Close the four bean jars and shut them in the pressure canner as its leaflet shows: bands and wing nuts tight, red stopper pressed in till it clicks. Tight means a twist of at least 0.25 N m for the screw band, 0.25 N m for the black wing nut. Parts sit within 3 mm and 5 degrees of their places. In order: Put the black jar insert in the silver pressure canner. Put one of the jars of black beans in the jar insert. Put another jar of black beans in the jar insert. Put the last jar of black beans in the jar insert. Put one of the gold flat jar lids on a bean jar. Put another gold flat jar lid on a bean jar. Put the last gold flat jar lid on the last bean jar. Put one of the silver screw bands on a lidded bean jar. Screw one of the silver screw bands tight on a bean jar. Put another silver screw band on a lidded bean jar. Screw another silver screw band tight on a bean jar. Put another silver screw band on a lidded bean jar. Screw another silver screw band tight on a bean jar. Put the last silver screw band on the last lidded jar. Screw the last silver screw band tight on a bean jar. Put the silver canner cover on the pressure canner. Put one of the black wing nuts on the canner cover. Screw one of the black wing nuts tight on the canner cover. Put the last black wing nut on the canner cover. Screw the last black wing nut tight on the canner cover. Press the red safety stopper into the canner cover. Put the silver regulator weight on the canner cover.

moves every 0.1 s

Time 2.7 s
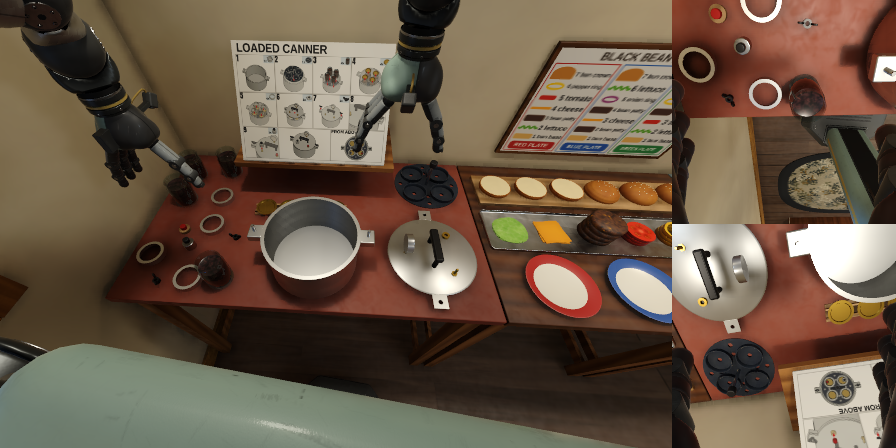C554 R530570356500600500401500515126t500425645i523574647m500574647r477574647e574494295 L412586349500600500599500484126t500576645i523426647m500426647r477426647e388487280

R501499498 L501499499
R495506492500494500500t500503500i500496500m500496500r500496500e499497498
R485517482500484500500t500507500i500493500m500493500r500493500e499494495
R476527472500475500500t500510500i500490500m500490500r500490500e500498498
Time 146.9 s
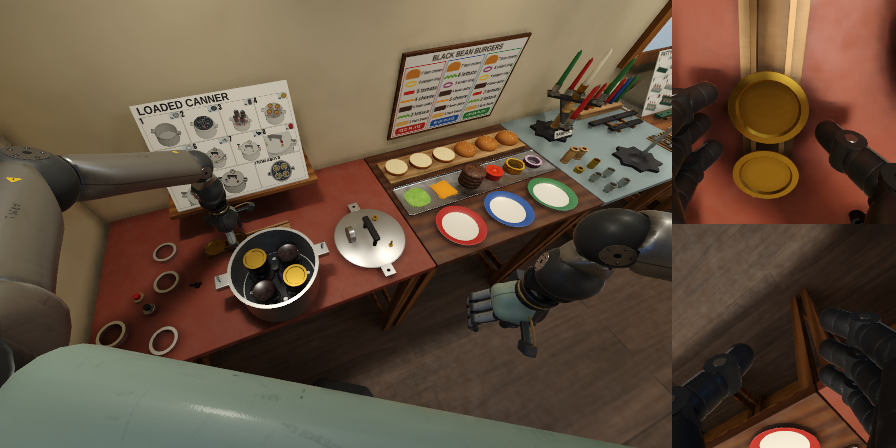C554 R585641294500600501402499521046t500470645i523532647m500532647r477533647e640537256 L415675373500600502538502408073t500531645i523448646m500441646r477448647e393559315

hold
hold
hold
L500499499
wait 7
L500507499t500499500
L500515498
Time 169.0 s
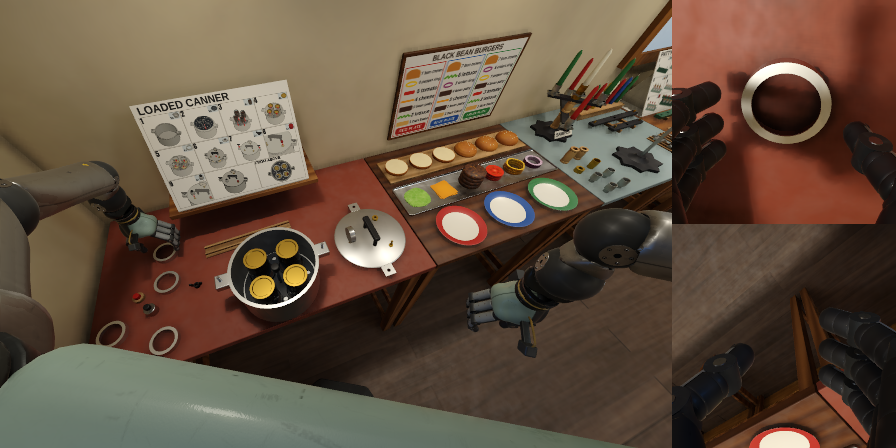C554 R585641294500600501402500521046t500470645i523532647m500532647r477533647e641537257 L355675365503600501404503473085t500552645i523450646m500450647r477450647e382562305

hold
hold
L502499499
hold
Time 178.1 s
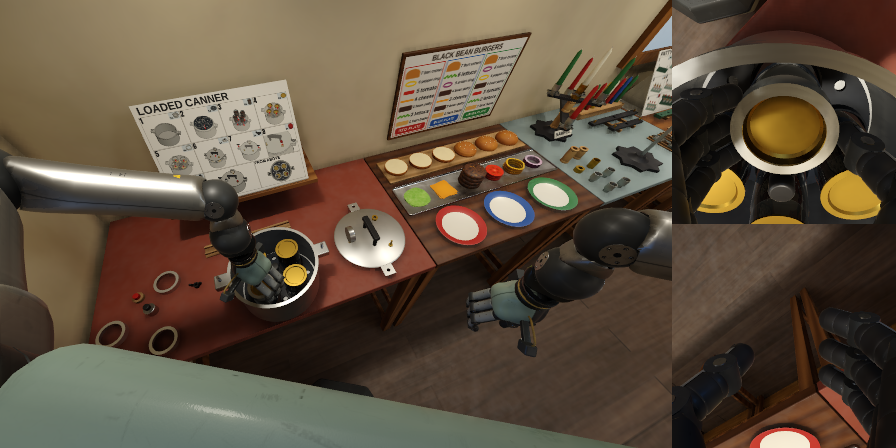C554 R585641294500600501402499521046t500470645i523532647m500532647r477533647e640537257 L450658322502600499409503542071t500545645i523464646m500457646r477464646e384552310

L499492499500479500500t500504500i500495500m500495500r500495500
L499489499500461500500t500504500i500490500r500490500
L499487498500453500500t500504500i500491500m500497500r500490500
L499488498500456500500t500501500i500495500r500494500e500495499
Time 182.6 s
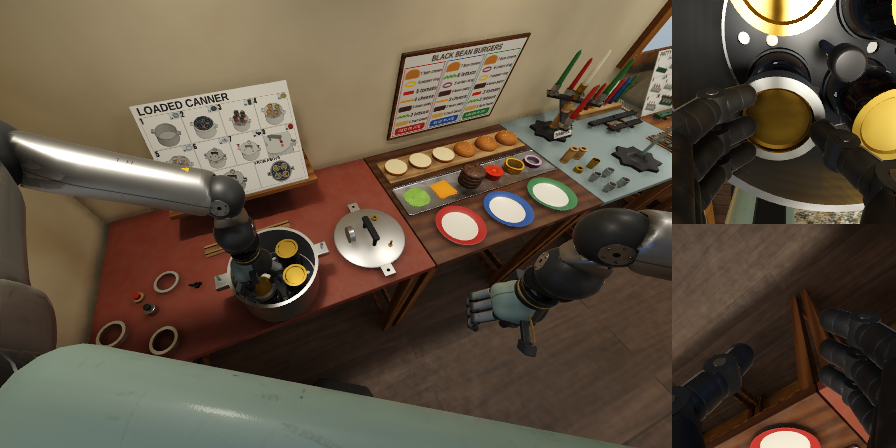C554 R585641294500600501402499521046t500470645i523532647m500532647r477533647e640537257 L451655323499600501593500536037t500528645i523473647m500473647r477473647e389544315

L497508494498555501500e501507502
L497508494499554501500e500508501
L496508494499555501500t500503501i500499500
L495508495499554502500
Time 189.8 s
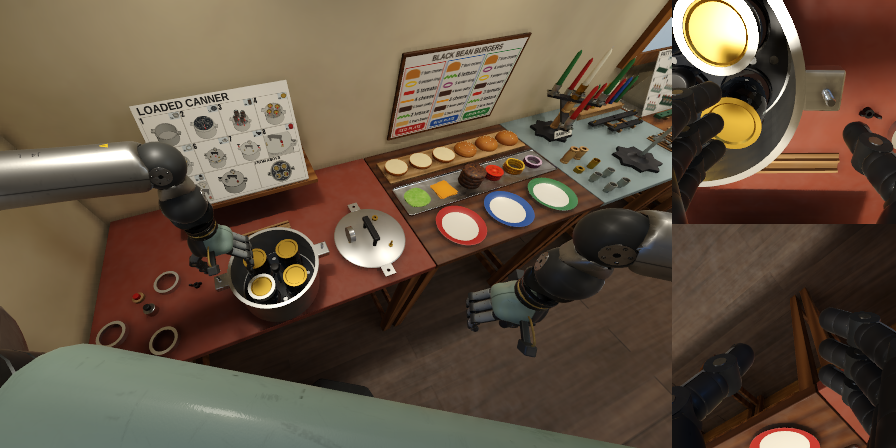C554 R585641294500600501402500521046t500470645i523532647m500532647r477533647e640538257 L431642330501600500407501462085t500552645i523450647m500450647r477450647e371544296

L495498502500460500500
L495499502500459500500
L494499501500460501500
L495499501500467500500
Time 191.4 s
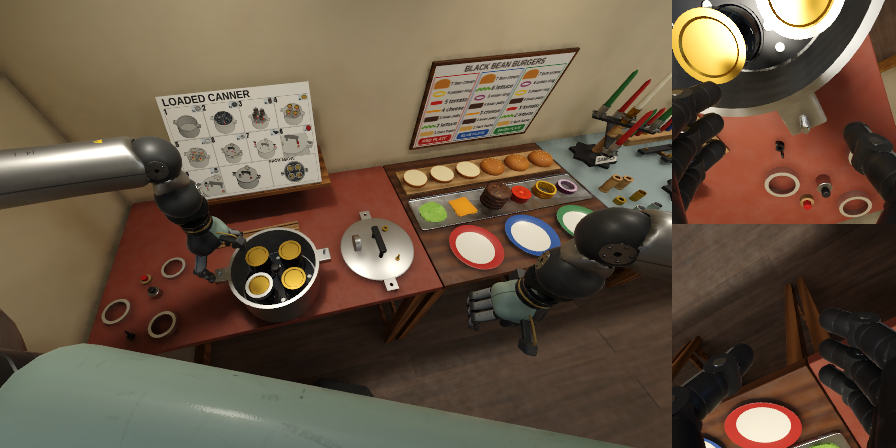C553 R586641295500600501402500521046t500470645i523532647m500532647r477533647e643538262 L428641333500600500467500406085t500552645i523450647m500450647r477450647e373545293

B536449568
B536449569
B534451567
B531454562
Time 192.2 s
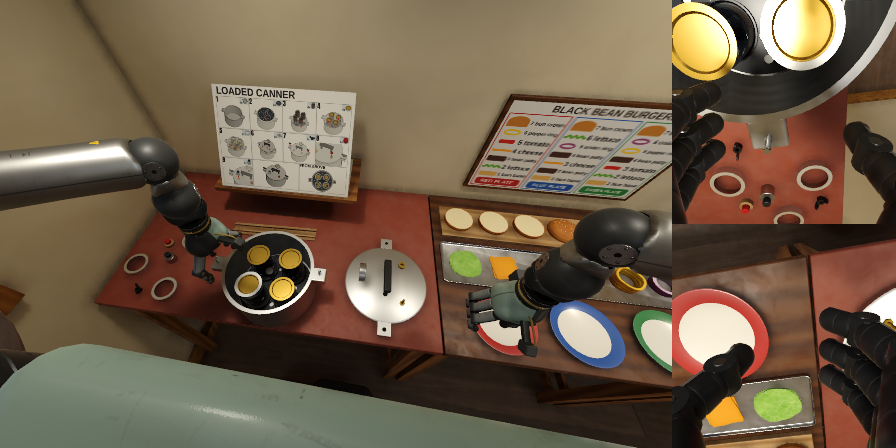C554 R585641293499600500402499521046t500470645i523532647m500532647r477533647e639537256 L427641331500600500467500406085t500552645i523450647m500450647r477450647e368545293

hold
hold
hold
hold
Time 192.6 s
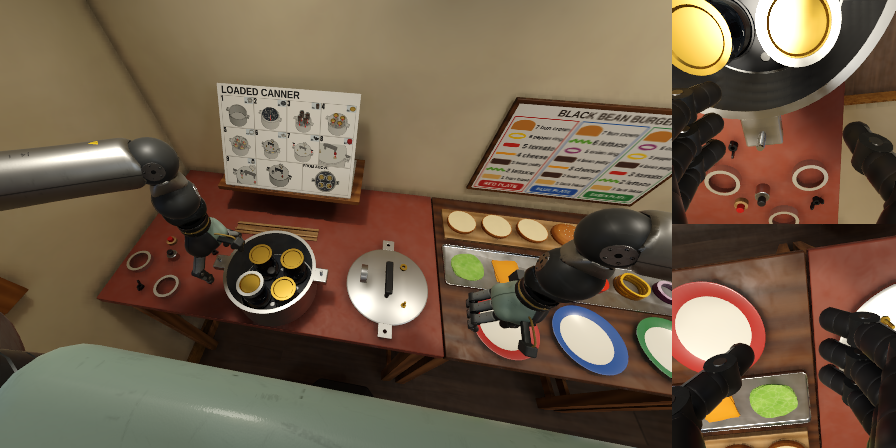C554 R585641294500600501402500521046t500470645i523532647m500532647r477533647e641538257 L427641332500600500467500406085t500552645i523450647m500450647r477450647e371545294

hold
L485505505
L465510509501499501500
L450514511501498501500
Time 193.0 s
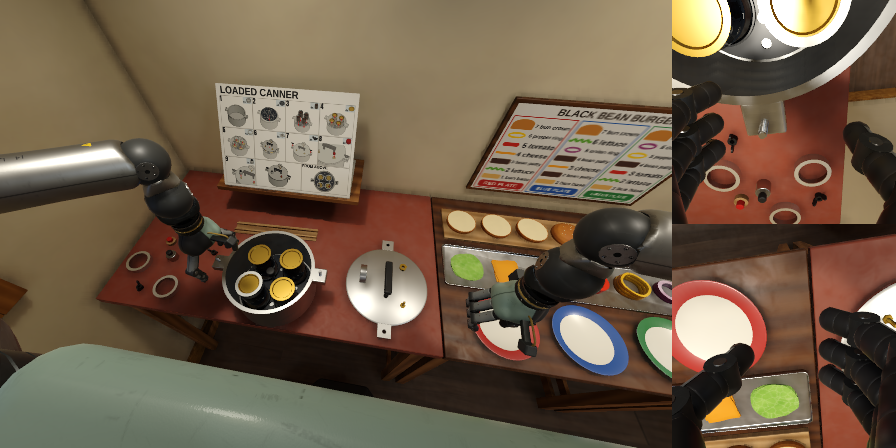C554 R585641294499600500402499521046t500470645i523532647m500532647r477533647e640538256 L419643334499600500468500405085t500552645i523450647m500450647r477450647e367546289

L444516512501498501500
L441518514
L443518516501499501500
L444517516502498502500
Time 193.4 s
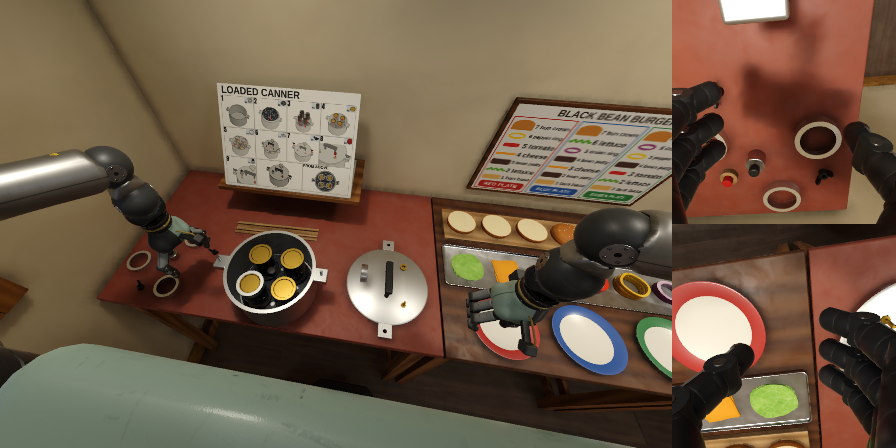C554 R585641294500600501402500521046t500470645i523532647m500532647r477533647e641538257 L395651341498600501470500405085t500552645i523450647m500450647r477450647e364548282

L444517515e499502499
L443517515501498501500e502501504
L443516515502498502500e504502508
L443516515502498502500
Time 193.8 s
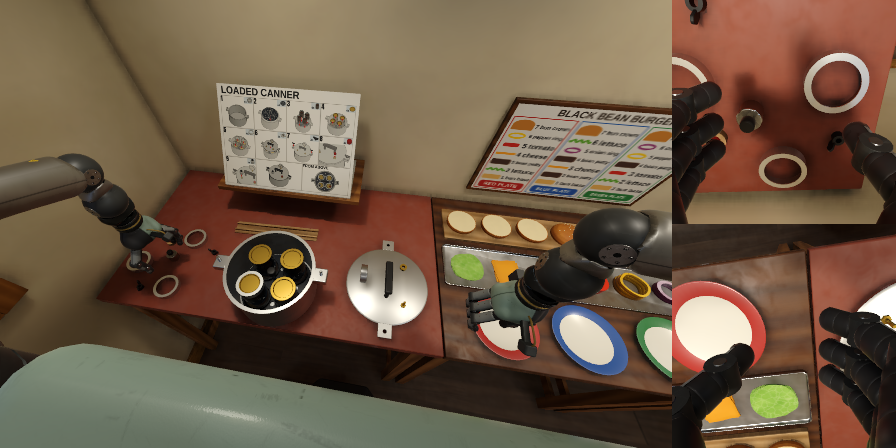C554 R585641294500600501402500521046t500470645i523532647m500532647r477533647e641538257 L369659348496600502473501404085t500552645i523450647m500450647r477450647e364550283

L444517514
L447519514501499502500
L451520513501498502500
L464522509
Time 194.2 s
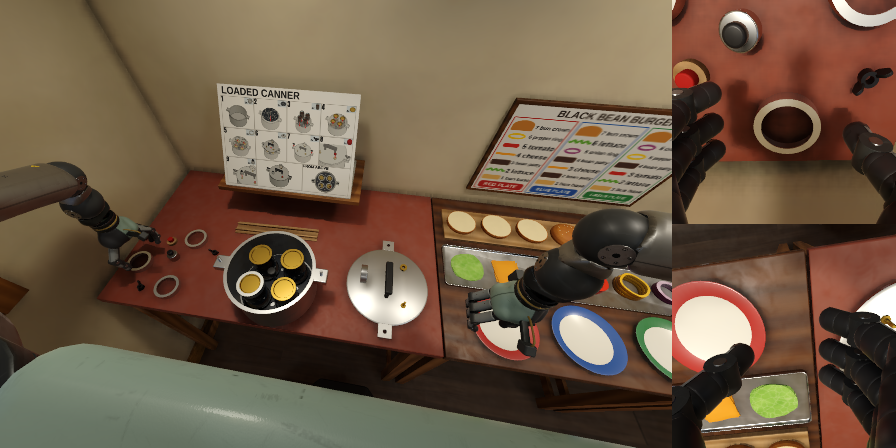C554 R585642294500600501402500521046t500470645i523532647m500532647r477533647e641538257 L348667354495600503474501403085t500552645i523450647m500450647r477450647e370556292

L479523505501499501500
L491514502
L498503499501500501500
hold
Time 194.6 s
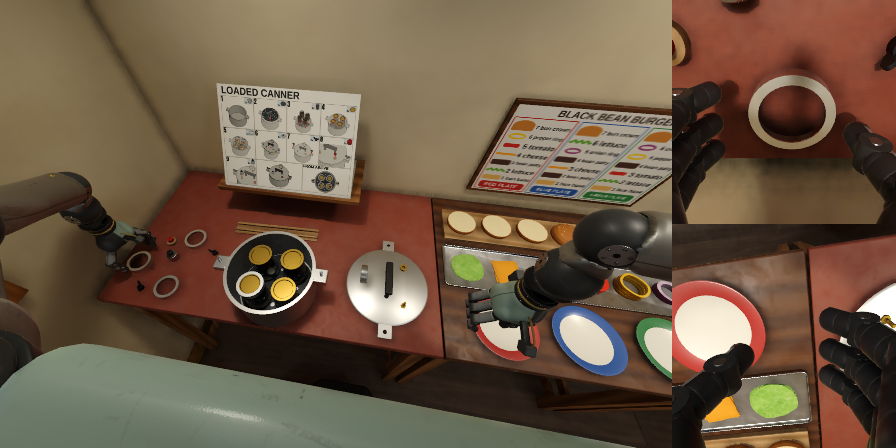C554 R585642294500600501402500521046t500470645i523532647m500532647r477533647e641538256 L340675356494600503475502403085t500552645i523450647m500450647r477450647e375562297

hold
hold
hold
L497506498t500497500i500503500m500503500r500503500
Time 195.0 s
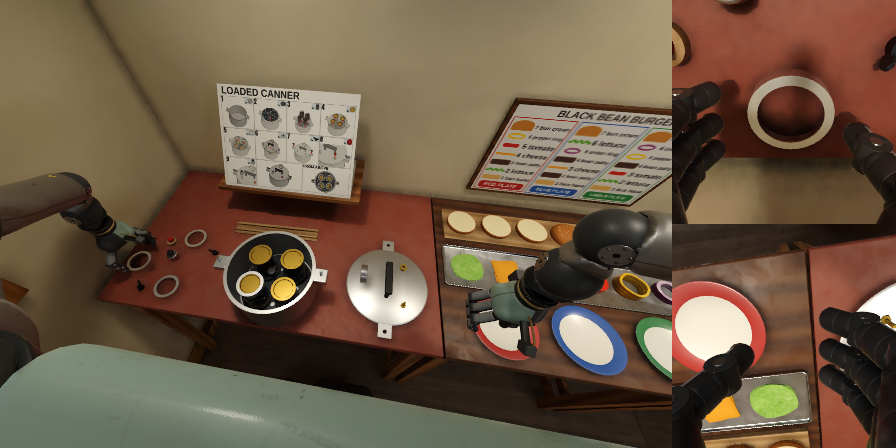C554 R585642294500600501402500521046t500470645i523532647m500532647r477533647e641538257 L340675356494600504475502403085t500552645i523450647m500450647r477450647e375561297

L494513496t500495500i500501500m500501500r500502500
L496516496t500498500
L499513498
L501507499t500496500i500502500m500503500r500503500
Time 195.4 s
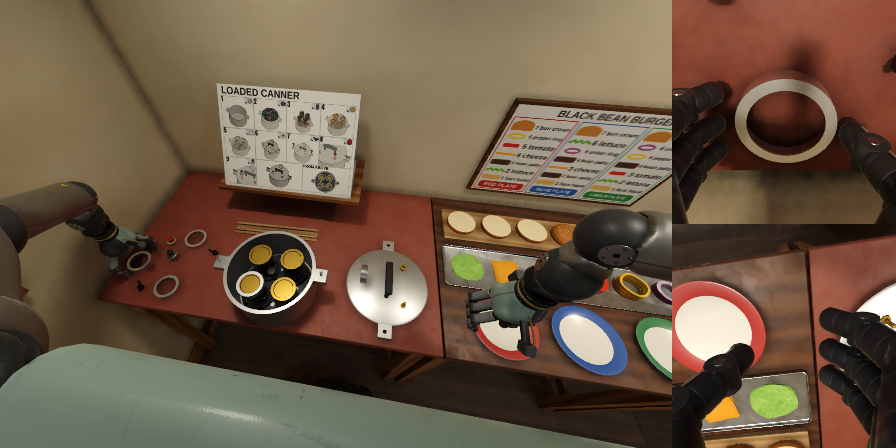C554 R585641294500600501402500521046t500470645i523532647m500532647r477533647e641538257 L338682355494600504475502403080t500549645i523451647m500451647r477451647e378567299

Lt500492500i500505500m500505500r500505500
Lt500490500m500505500r500505500
Lt500502500i500500499m500501500r500500501
Lt500506500i500498500m500498500r500498500
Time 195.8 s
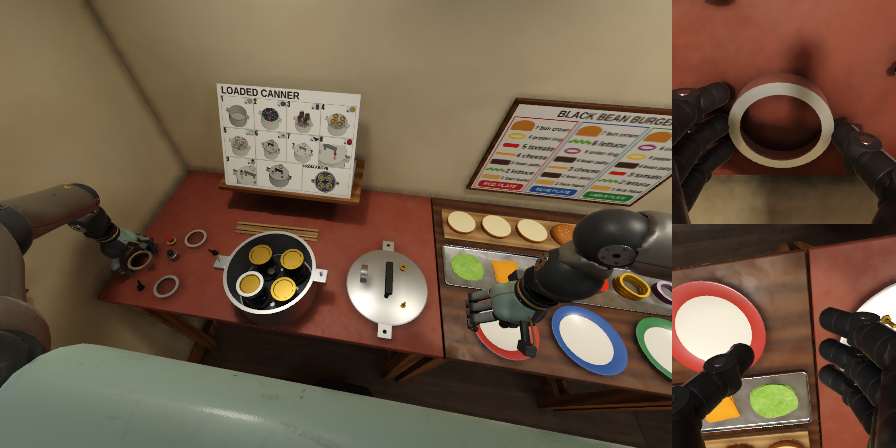C554 R585642294500600501402500521046t500470645i523532647m500532647r477533647e641538257 L338682355494600504475502403071t500543645i523455647m500455647r477455647e378568299

L500499499t500508500
Lt500501500i500501500m500501500r500500499
Lt500494500i500505500m500505500r500504500
L500499498t500490500i500509500m500508500r500508500
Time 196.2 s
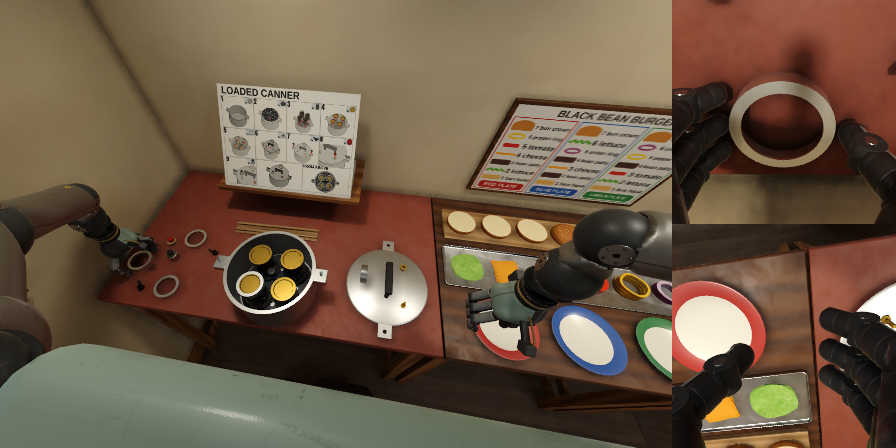C554 R585642294500600501402500521046t500470645i523532647m500532647r477533647e641538257 L338682355494600504475502403075t500547645i523454647m500455647r477454646e378568299

Lt500489500i500511500m500511500r500510500
Lt500498500i500501500m500501500r500502500
L501499499t500491499i500502500m500506500r500503500
Lt500481497i500506499m500511499r500506499
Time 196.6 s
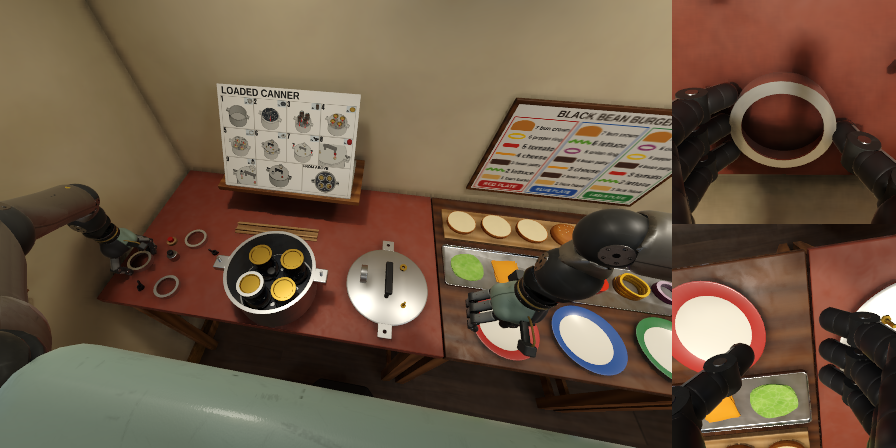C554 R585642294500600501402500521046t500470645i523532647m500532647r477533647e641538257 L338682355494600504475502403068t500542645i523461647m500457647r477461647e378568299

Lt500475495i500511499m500515498r500510499
Lm500516498
Lt500474494i500515498m500521497r500512498
hold
L501499498i500514498
L501498497
hold
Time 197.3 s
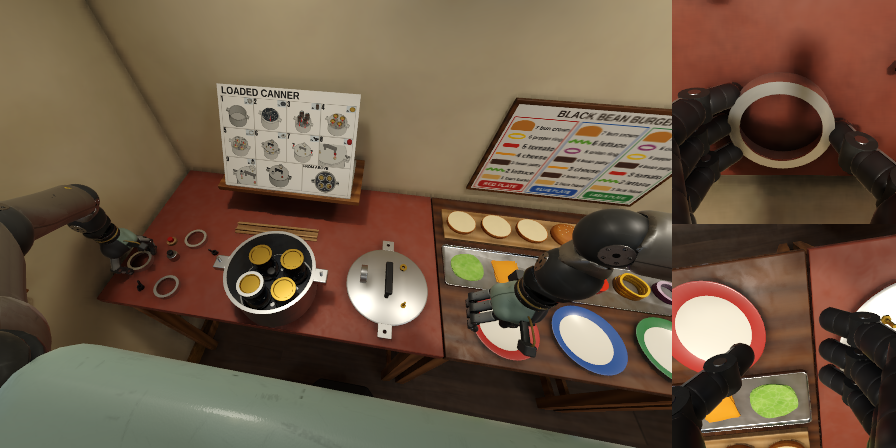C554 R585642294500600501402500521046t500470645i523532647m500532647r477533647e641538257 L338682355494600504475502403066t500540645i523462647m500457647r477463646e378568299

hold
hold
L506487499
L514475498500502500500e484474489
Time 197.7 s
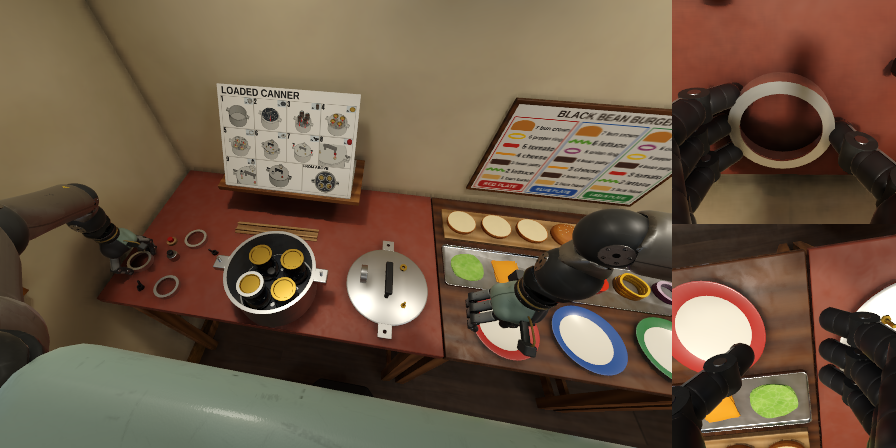C554 R585642294500600501402500521046t500470645i523532647m500532647r477533647e641538257 L338682355494600504475502403066t500540645i523462647m500457647r477463646e377566298

L527469497501504500500e479468483
L540470495500506500500
L549471496500508500500
L552474496500508500500
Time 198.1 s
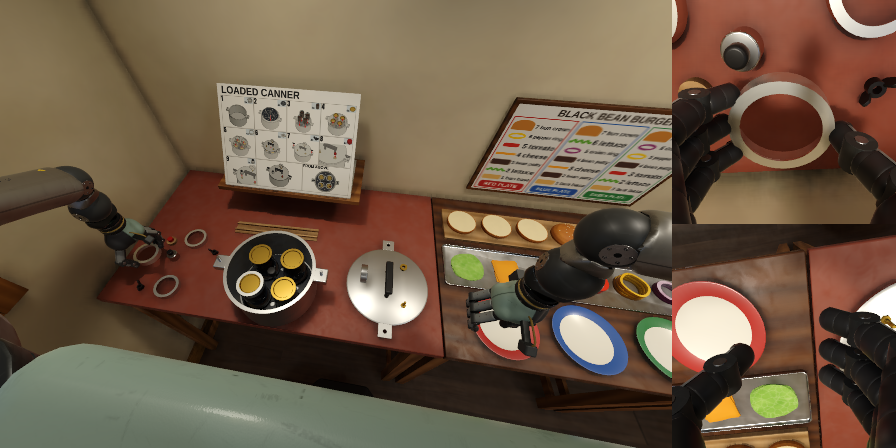C554 R585641294500600501402500521046t500470645i523532647m500532647r477533647e641538257 L354668354494600505467503406066t500540645i523462647m500457647r477463646e368553289

L553475496499508500500
L554475497499509500500
L553475496500509500500
L553475495500508499500e501491504
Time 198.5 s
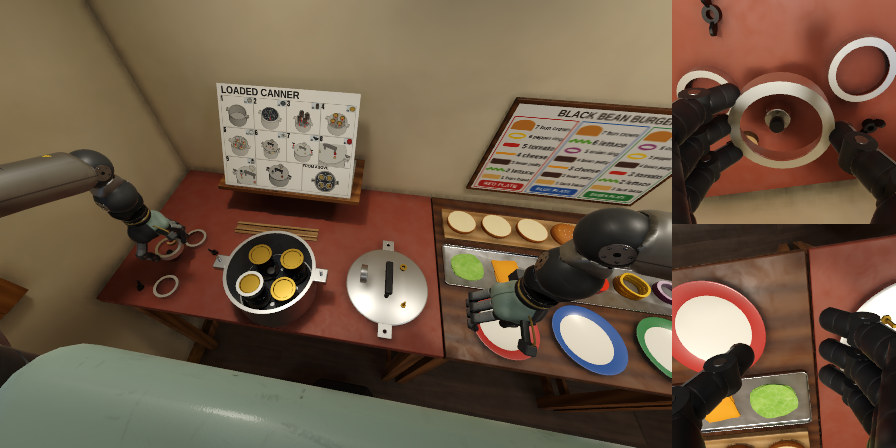C554 R585641294500600500402500521046t500470645i523532647m500532647r477533647e641538257 L378657353494600506455502411066t500540645i523462647m500457647r477463646e366549285

L553474496499508499500
L553474497499509500500
L553475496500509500500
L553475496500508499500
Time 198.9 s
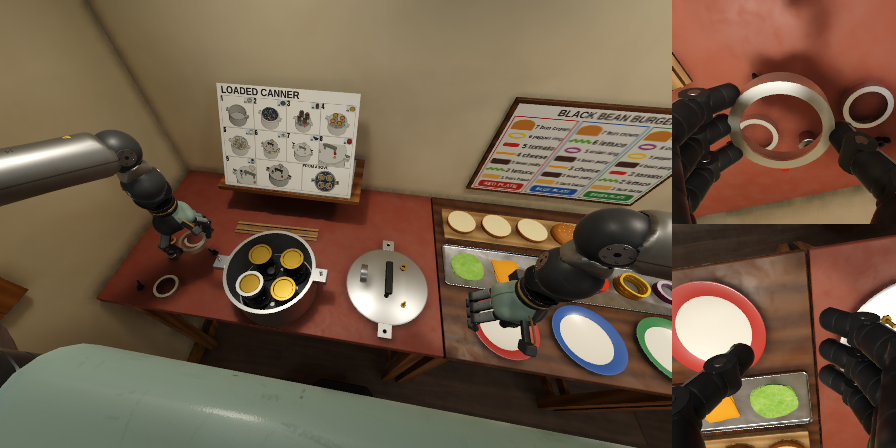C554 R585641294500600501402500521046t500470645i523532647m500532647r477533647e640538257 L398647352495600506445502417066t500540645i523462647m500457647r477463646e368546290

L553475496499508499500e514490522
L553475496499509500500e518488526
L554477496500509500500e522483528
L554484495500509500500e526484530
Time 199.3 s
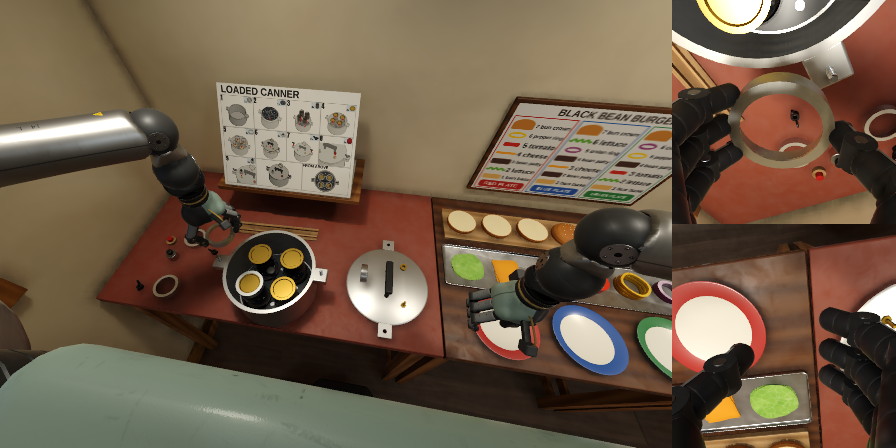C554 R585641294500600500402500521046t500470645i523532647m500532647r477533647e641537256 L424635350496600507433503426066t500540645i523462647m500457647r477463646e375540300

L550501496500508500500e529493531
L544519496499507500500
L526529497499504499500
L511528499500502499500
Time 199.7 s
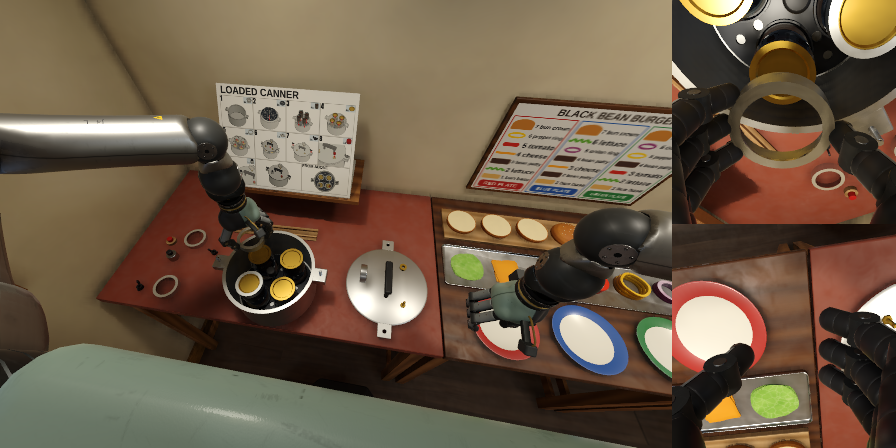C554 R585641294500600501402499521046t500470645i523532647m500532647r477533647e640538256 L442641349496600506426502433066t500540645i523462647m500457647r477463646e386541311

L501517499
L499505498
hold
hold
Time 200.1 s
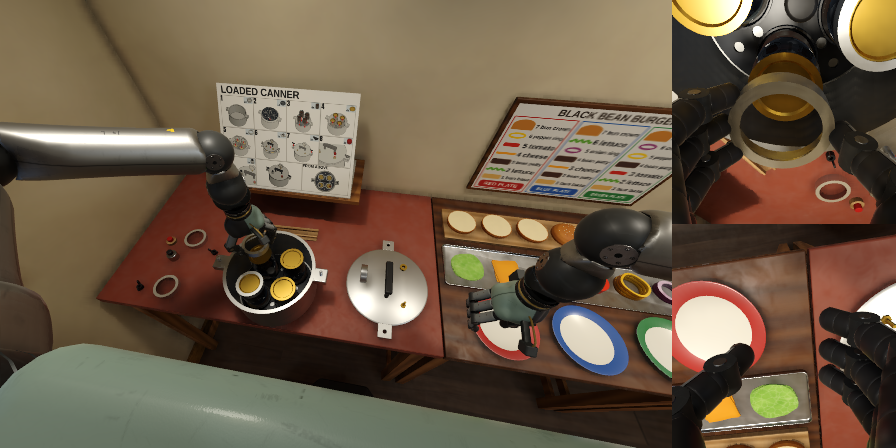C554 R585641294500600501402500521046t500470645i523532647m500532647r477533647e640538256 L443646349497600507426502433066t500540645i523462647m500457647r477463646e387543312

hold
hold
L499499500
L499499500
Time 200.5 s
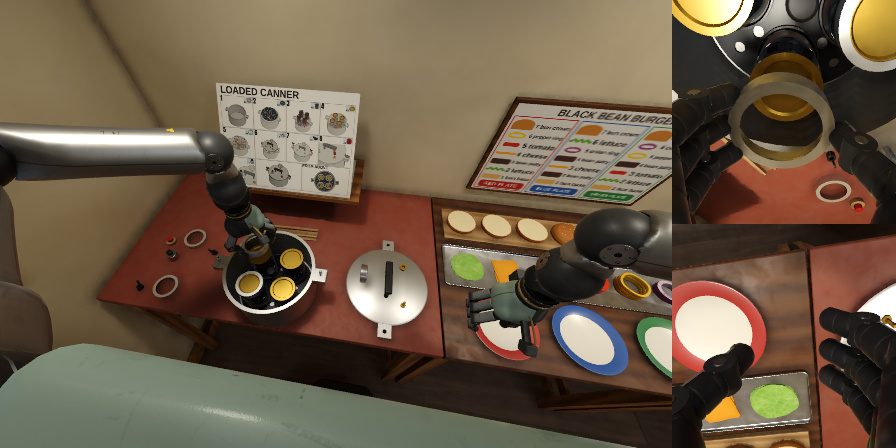C554 R585641294500600501402499521046t500470645i523532647m500532647r477533647e640538256 L443646349497600507426502433066t500540645i523462647m500457647r477463646e387543312

hold
hold
L502510495
L504520492
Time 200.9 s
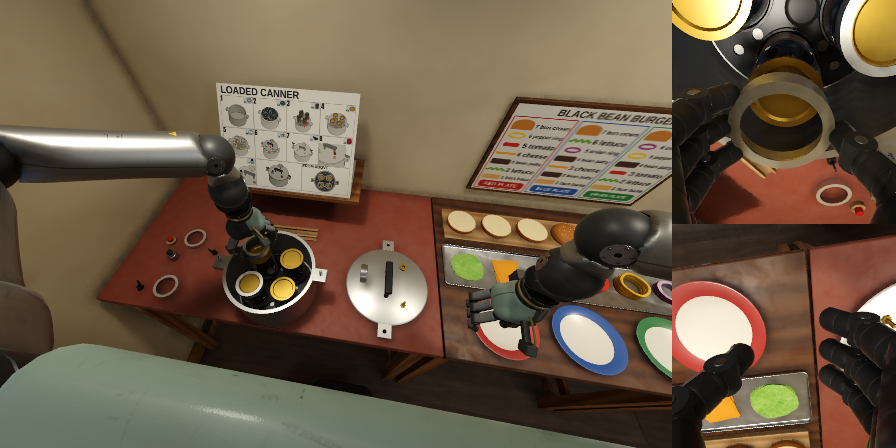C554 R585641294500600501402499521046t500470645i523532647m500532647r477533647e640538256 L443648349497600507426502433066t500540645i523462647m500457647r477463646e387544312

L503524493
L501522497501501500500e505509504
L499514498500508500500e504503503
L499505499500517500500
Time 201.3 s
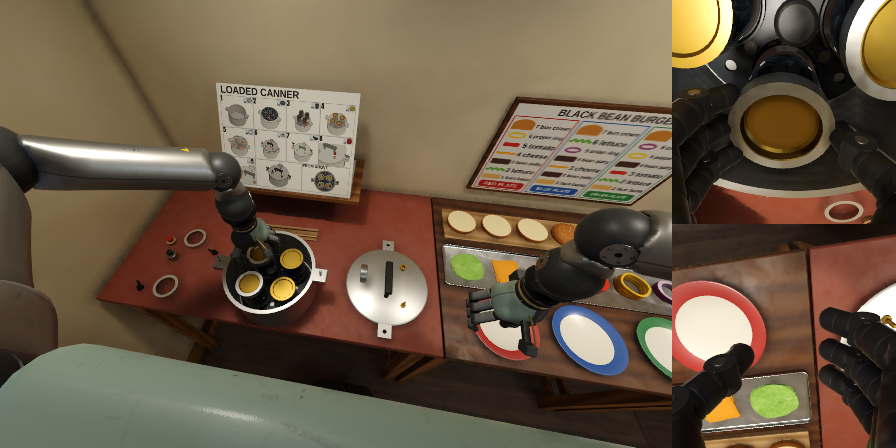C554 R585641294500600501402499521046t500470645i523532647m500532647r477533647e640537256 L444656347497600507420502440066t500540645i523462646m500457646r477464646e389548314

L499502499500528499500
L499502499500536499500
L498502500500538500500
L498502500500535500500e499494500
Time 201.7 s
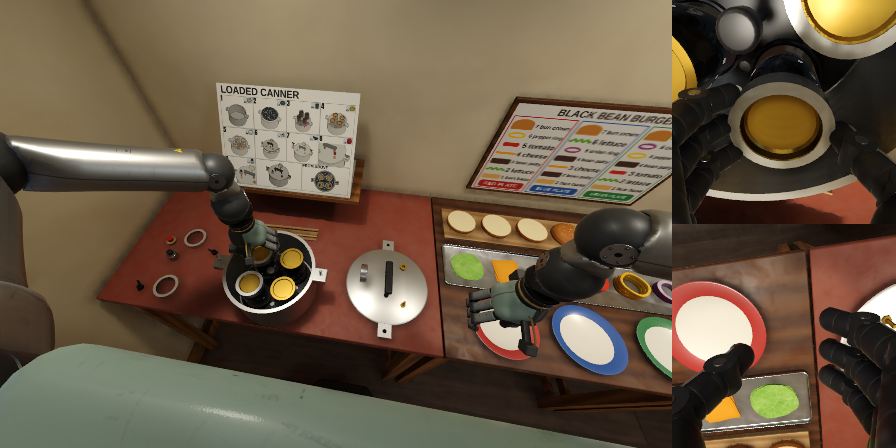C554 R585641294500600501402499521046t500470645i523532647m500532647r477533647e640538257 L444657348502600508401503487066t500540645i523462646m500457646r477464646e387547313

L499502499500522500500
L499502499
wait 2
Lt500487498i500507499m500510499r500505499
L499501499t500501500i500501500m500501500r500501500
Li500499500m500499500r500499500
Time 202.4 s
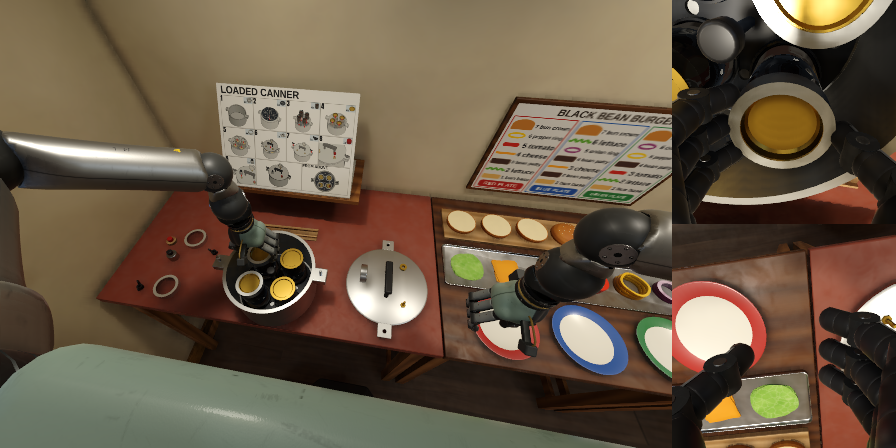C554 R585641294500600501402499521046t500470645i523532647m500532647r477533647e640538257 L444657348502600507400503500068t500542645i523462646m500456646r477463646e387546313

L499500499
L499498499t500499500i500499500m500499500r500499500
L499496499500497500500t500501500i500499500m500499500r500499500
L499493498500480500500t500505500i500495500m500495500r500494500
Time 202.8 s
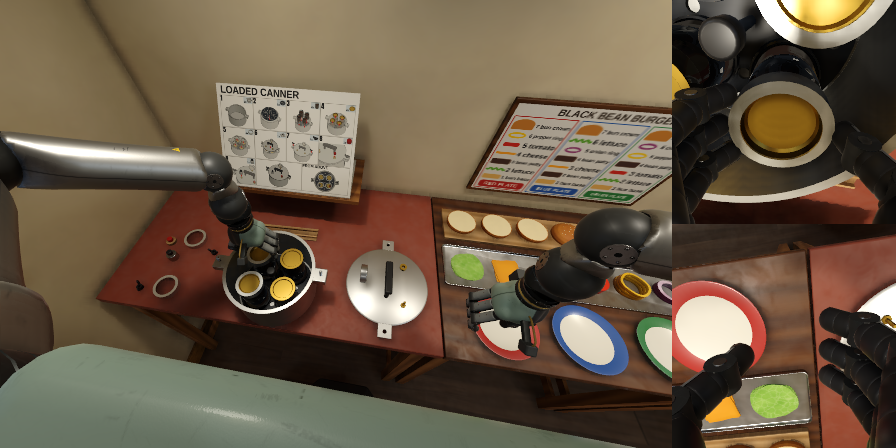C554 R585641294500600501402499521046t500470645i523532647m500532647r477533647e640538256 L444656347502600507400503494071t500543645i523460646m500455646r477461646e387545312

L500490498500461500500i500493500m500495500r500492500
L500490497500453500500t500504500i500495500m500497500
L501491498500456501500t500501500m500501500r500497500e506500506
L501494499500473501500e507498506
